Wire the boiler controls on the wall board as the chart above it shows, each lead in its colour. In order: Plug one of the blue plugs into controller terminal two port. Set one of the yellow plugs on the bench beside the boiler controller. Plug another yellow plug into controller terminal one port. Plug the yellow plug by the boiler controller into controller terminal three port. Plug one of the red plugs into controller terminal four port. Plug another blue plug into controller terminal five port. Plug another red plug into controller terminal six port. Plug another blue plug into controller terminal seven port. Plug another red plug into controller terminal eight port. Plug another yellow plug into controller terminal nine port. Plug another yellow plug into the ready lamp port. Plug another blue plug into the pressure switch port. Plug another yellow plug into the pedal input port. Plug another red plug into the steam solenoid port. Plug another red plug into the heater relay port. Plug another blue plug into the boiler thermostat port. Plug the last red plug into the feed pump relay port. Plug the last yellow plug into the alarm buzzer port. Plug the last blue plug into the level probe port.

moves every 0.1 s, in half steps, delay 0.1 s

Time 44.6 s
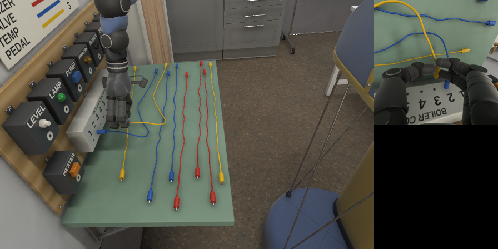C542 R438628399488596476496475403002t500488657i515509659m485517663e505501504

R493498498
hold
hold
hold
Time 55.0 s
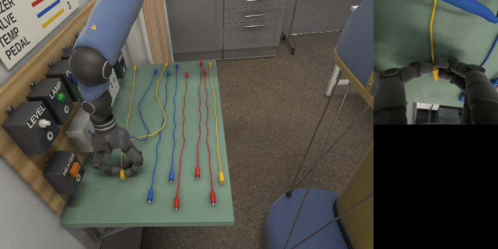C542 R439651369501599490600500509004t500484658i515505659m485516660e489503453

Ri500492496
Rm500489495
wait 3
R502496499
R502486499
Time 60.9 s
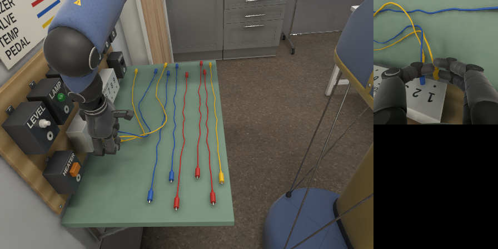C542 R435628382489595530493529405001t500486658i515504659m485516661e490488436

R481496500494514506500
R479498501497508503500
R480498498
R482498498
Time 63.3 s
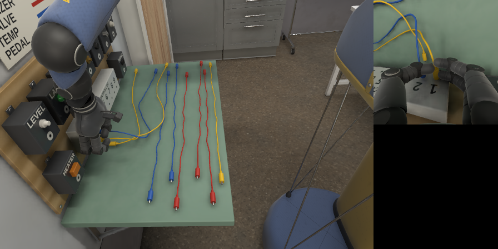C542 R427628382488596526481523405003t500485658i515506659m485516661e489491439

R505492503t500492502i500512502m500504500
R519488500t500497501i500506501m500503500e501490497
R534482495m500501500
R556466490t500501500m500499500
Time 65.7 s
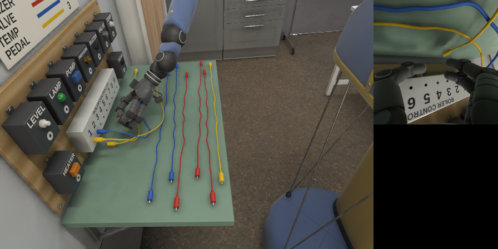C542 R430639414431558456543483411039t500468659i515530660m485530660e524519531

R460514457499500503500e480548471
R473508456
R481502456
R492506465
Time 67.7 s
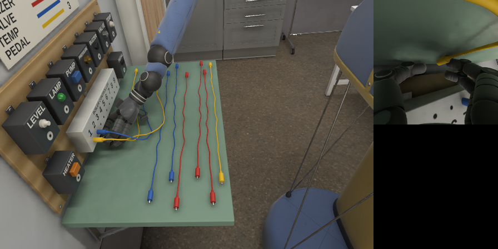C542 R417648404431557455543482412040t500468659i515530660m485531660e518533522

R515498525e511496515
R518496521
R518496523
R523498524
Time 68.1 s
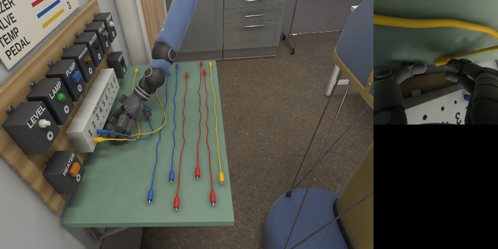C542 R420648409431557455543482412040t500468659i515530660m485531660e521532526

R524498521
R522496522e529514528
R520496523e537526534
R520488514e531514530
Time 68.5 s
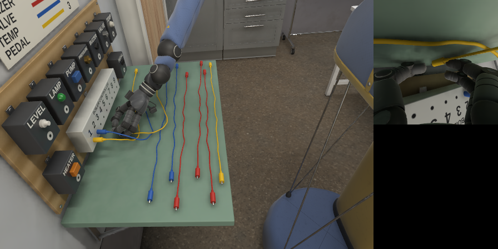C542 R424648415431557455543482412040t500468659i515530660m485531660e526533532

R517478507t500505500i500496500m500496500
R513466500503504495500t500504499i500498499m500498499
R515466495504510488500t500509497i500494498m500494498
R520466491506516479500t500500499i500499499m500498499
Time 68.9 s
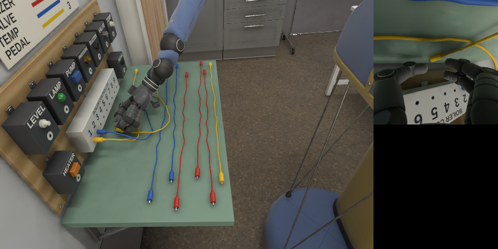C542 R428643416432559457541482411033t500472658i515528660m485528660e530533536

R527472491507520472500t500505497i500494498m500494498
R527472493508522468500t500498501i500500501m500500501e466448469
R528474495510524467500t500502500i500497500m500497500e457442460
R523476494510524467500t500497503i500502502m500502502
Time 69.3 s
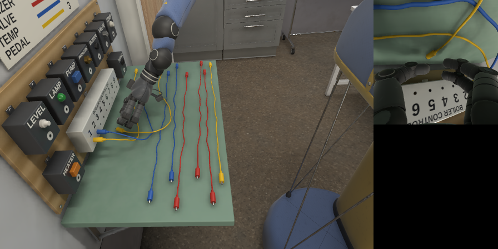C542 R433638416439573469524479405027t500475657i515524659m485524659e527524533

R521484493510526467500t500498501m500501501
R511490494510526467500t500498501
R504498492510526467500
R500506494510526467500
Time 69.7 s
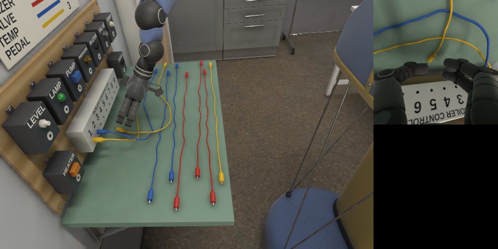C542 R436636415452586483502482402030t500473658i515526660m485525660e517515523

R499506492510526467500
R500504494509526470500e451482424
R500506494509526470500
R498506494509526470500
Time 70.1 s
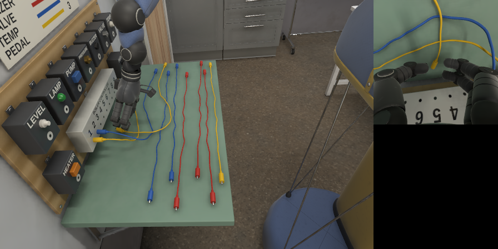C542 R437638415470595495481489402030t500473658i515526660m485525660e507511509

R500508494507526472500
R501506496507520477500
R501502497505514484500
hold
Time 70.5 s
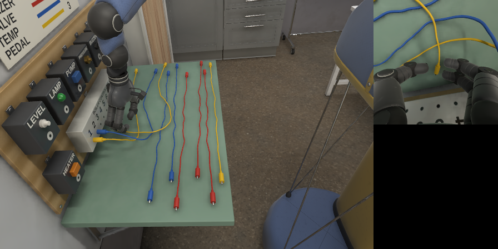C542 R437641414489599503464498407030t500473658i515526660m485525660e501511496

hold
R501498497
hold
hold
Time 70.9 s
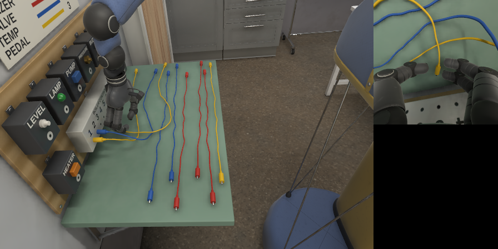C542 R437640414490599503462500407030t500473658i515526660m485525660e500512494

hold
hold
R496502499500494500500t500501500i500499500
R487508498500486500500t500504499i500497499m500497499
R478514499502478499500t500504500i500497500m500497500
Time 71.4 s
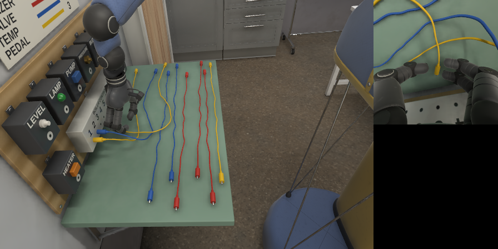C542 R436641414490599503464500407029t500473658i515526660m485525660e499512494

R476518498503476501500t500503499i500498499m500498499
R482526498501482502500t500506497i500495498m500495498
R494530500t500499500i500499500m500499500
R501530502t500503499i500496499m500496499
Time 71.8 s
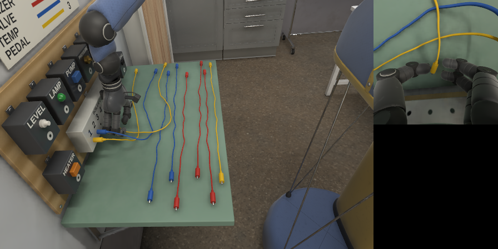C542 R431646414490599503478500402021t500478657i515522659m485522659e498514491

R502526499t500499501i500500501m500500501e498520494
R501514497t500504499i500497499m500497499e498512494
Rt500498501i500501501m500501501e496504493
Rt500502502i500498502m500498501
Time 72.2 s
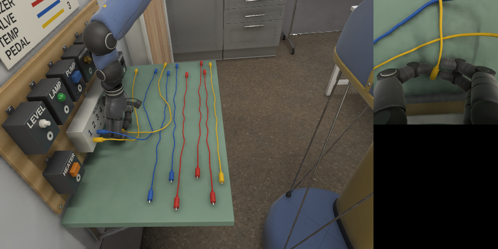C542 R431651415490599502479500402017t500480657i515519658m485519659e498517490

Rt500503502i500497502m500497502
Rt500504501m500496501
R502500499t500504500i500496501m500495500
Rt500504500i500496501m500495500
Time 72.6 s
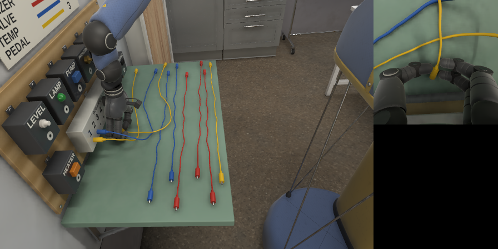C542 R431651414490599502479500402011t500483659i515516659m485517660e498517490

Rt500499500i500496501m500498500
Ri500496501m500500499
Ri500496500
Ri500496501
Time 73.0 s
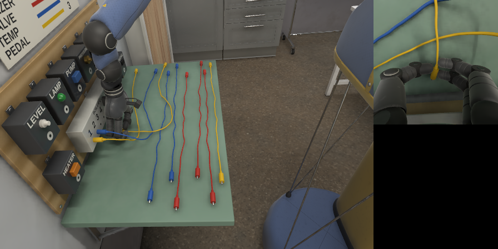C542 R431651414490599502479500402009t500483659i515513659m485515661e498517490

Ri500496501
Ri500496501
Ri500496501
Ri500496501
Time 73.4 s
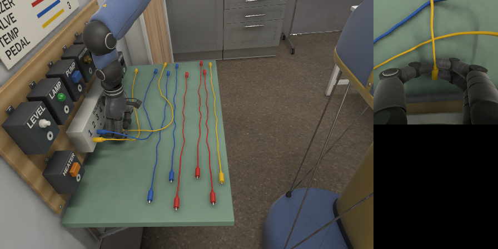C542 R431651414490599502479500402007t500482659i515509659m485515660e498517490

Ri500496501
Rt500502499i500501500
Rt500506497i500498498m500496498
Rt500511495i500494497m500492497
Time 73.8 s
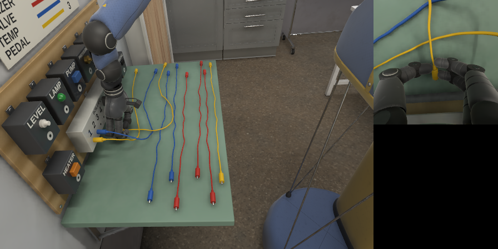C542 R431651414490599502479500402006t500482659i515506660m485515660e498517490

Rt500513493i500491495m500490495
Ri500492496
Rt500511494i500492496m500490495
hold
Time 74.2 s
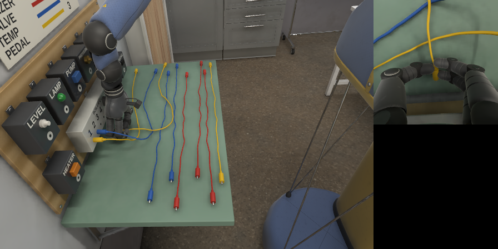C542 R431651414490599502479500402002t500485657i515505658m485515660e498517490

Rm500489495
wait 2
R502496499
R502486499
R503474497t500510495m500490496
R503466497t500508496i500495497m500492496
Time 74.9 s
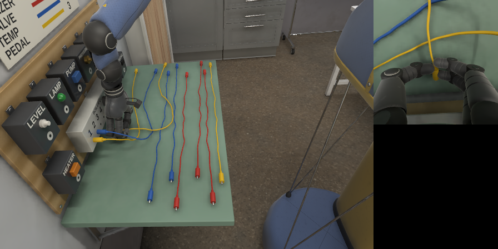C542 R431650415490599502479500402002t500485658i515504659m485515660e498516490

R503468497
R502480499i500494497m500491496
hold
hold
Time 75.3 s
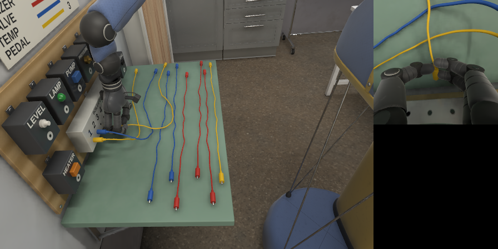C542 R431645414490599502479500402002t500485658i515505659m485515660e498513491

hold
R514484497t500510494i500493496m500490495
R528470497500498500500t500512493i500491495m500488494
R547454495
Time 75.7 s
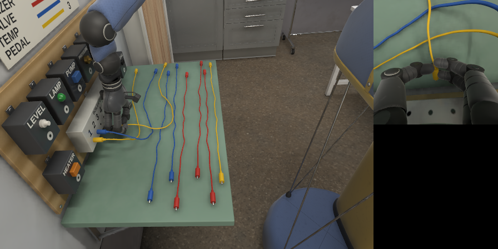C542 R432644414490599502479500402002t500485658i515504659m485515660e499513492

R558440489496498501500e518466534
R551430475488492502500t500513493i500491495m500487494
R538430462482486502500t500515491i500489494m500486493
R530448450475482502500t500517490i500488493m500484492
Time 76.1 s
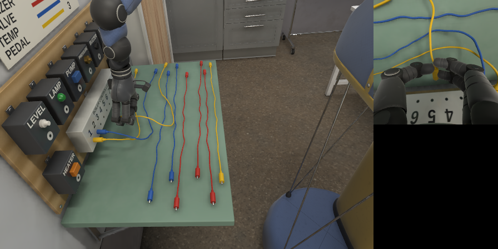C542 R442633412488599498482496402001t500486658i515504659m485515661e503506500

R521472444473482503500t500517489i500487492m500483491
R491494454478486503500
R462504469484490503500t500517489e497522499
R450510483492494501500
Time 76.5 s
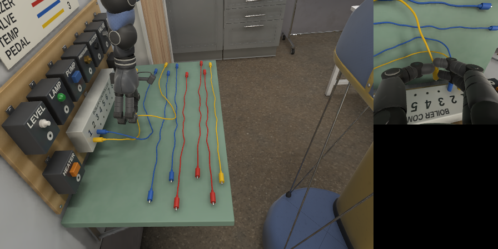C542 R445626401487597481494480402001t500486658i515503659m485515661e507507507

R457506491
R480508496
Rt500516490i500488493m500484492
Rt500513492i500491494m500487493
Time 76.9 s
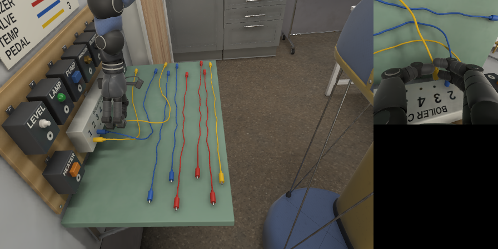C542 R436628399488597477496476403001t500486658i515503659m485515661e505509504

Ri500491495
hold
hold
hold
hold
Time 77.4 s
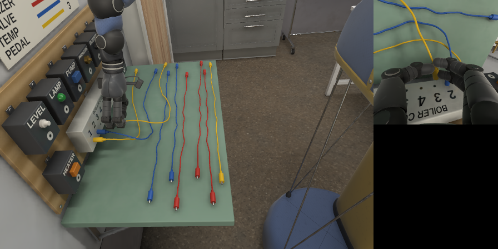C542 R436628399487596477496476403001t500486659i515503660m485515661e505509504

R495496497498508501500
R486498496497514499500
R478498497497514499500
R475498496498510501500
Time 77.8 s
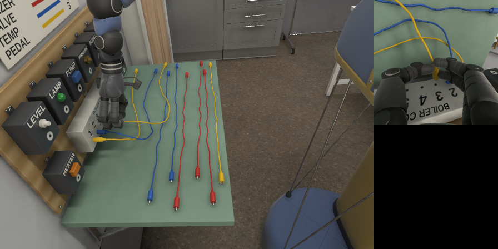C542 R434628399486596476490475404001t500486659i515503660m485515661e505510504

R476498498
R480496498500502500500
R481496500
R478496499t500515491i500489493m500486493
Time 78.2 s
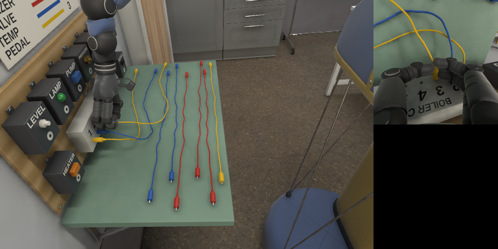C542 R429628399486596476487474404001t500486659i515504660m485515661e504511502

Rt500516490i500488492m500484492
R489498499t500518488i500487491m500483490
hold
Rm500483491
Rt500517489i500487492
R496496499t500512492i500494494m500488493
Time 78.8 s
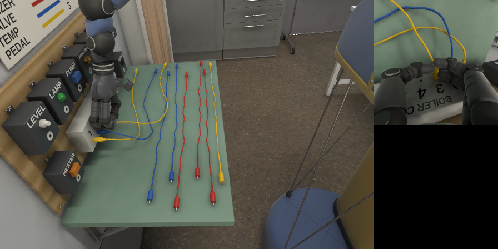C542 R428628399485596476487474404001t500486658i515503660m485515661e503512501

R501498497t500501498i500507499m500498497
R502498499t500493500i500516500m500505499
R501498502t500491501i500515501m500507500
R501496504t500491502i500513501m500506500
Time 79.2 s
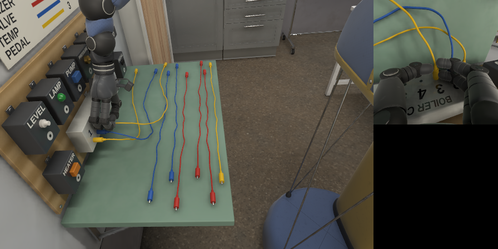C542 R428628399485596476487474404011t500482658i515513659m485518660e503512502

R507496502t500496501i500505501
R517490501t500500499m500501500
R532484502t500501499
R553470506m500499500
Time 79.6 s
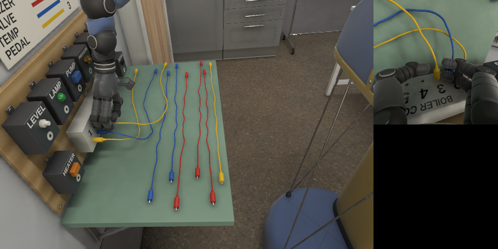C542 R430627400485596476487474404022t500477658i515521660m485522660e504512503

R569460504500498500500t500496500i500504500m500503500e523478537
R576462489503488501500m500504500
R573474473504476501500
R556488458507468502500
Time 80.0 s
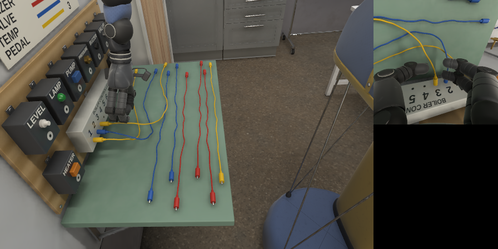C542 R444621400485596476492475403028t500474658i515524660m485524660e508507510

R540504451507464502500
R531510449507462502500
R530508452505462503500
R532508451506462504500e478490459
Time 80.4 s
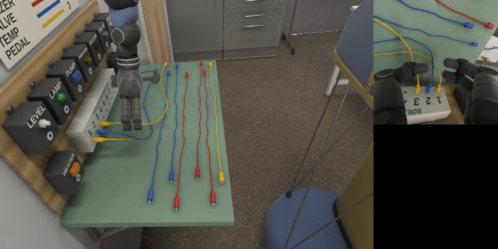C542 R452622390490597478519480404030t500473658i515525660m485526660e505505504

R532508451506464504500
R533508449506462504500
R534512451507462502500
R530506450505464503500
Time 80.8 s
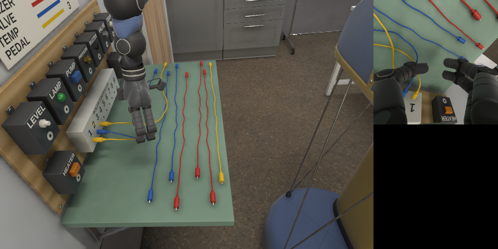C542 R459624380493598479545485412030t500473658i515525660m485526660e500503495

R531508449506464504500
R534510451506464504500
R532508451506464504500e481492445
R530508452505464503500e483490449
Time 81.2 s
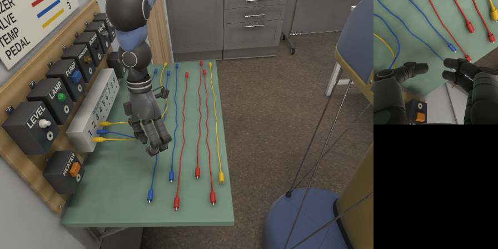C542 R465626370496598482567489427030t500473658i515525660m485526660e496503484

R532508451505462503500
R532508451506464504500
R531510449504464505500
R531508449504464505500
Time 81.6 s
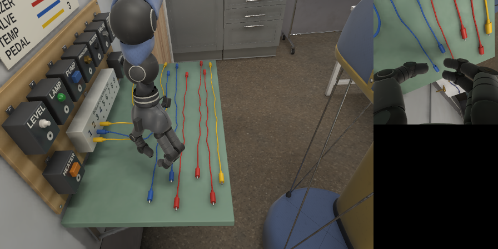C542 R472629360498599485585494447030t500473658i515525660m485526660e492500472

R532508451506462504500
R532508451506462504500e490490438
R531510449503464503500e492494437
R532520451503466503500
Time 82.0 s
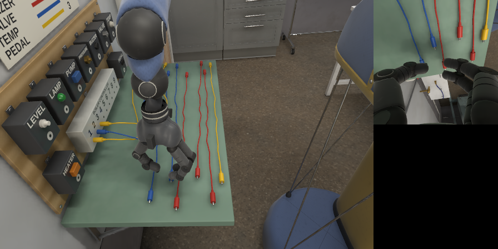C542 R478631350498599487596498473030t500473658i515525660m485526660e490499459

R528528457503468503500
R518538473503480503500
R507538489501492502500
R502524499500498500500
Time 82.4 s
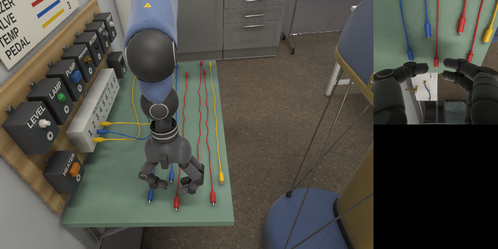C542 R482638343499599490600500491030t500473658i515525660m485526660e488501447

R502506499
hold
R503498497
hold
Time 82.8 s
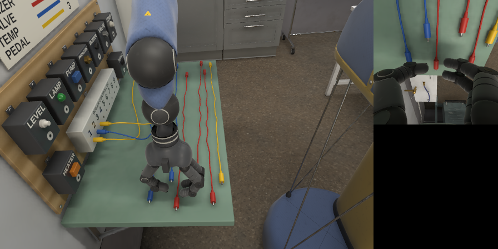C542 R482640343499599489600500491030t500473658i515525660m485526660e488503447

hold
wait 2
R504514499500498500500t500504500i500496500m500496500
R503528497500494500500i500498499m500498499
R503538497500494500500t500507498i500496498m500496498
